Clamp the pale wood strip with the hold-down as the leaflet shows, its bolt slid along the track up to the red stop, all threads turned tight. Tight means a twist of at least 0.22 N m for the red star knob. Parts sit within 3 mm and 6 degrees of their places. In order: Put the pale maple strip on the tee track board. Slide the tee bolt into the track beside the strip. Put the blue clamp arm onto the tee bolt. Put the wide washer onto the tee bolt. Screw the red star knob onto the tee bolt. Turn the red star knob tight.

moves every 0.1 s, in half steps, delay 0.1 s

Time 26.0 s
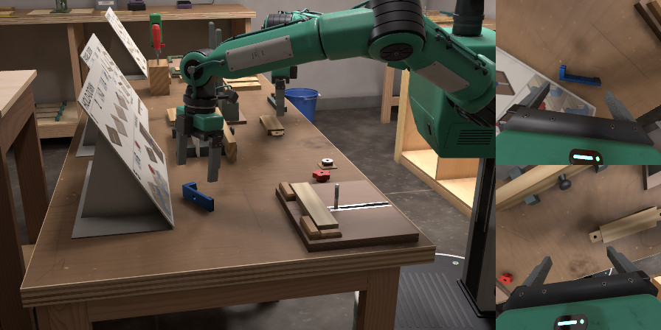C521 R520600619500600500502500600110e544556708 L471607518492599494562500421110e563529499

L503506503
hold
hold
L502500501
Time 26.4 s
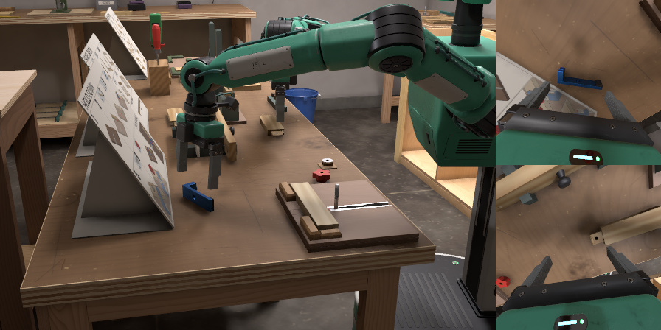C521 R520603619500600500502500600110e544560708 L472609518492599494562500421110e564533499

hold
R501500502 L502500501
L504510501500498500500
L506524500500496500500
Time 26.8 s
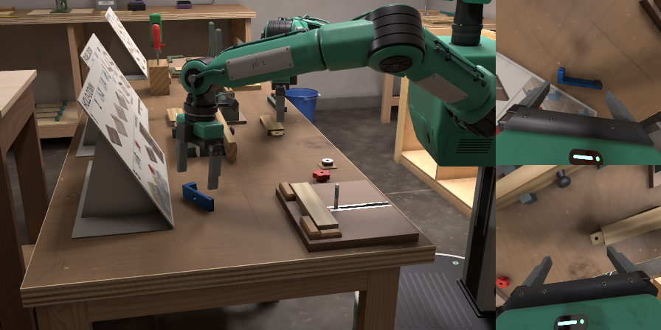C521 R520603619500600500502500600110e544560708 L471610518492599494562500421110e564533499

L507536498
L505540497498498499500
L502534499
L499526502
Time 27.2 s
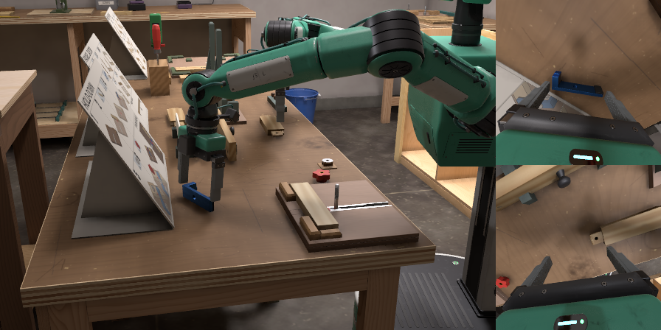C521 R520603619500600500502500600110e544560708 L472618517493599493564499423110e562537498

L501514502
hold
L502496501
L502496501500500500482
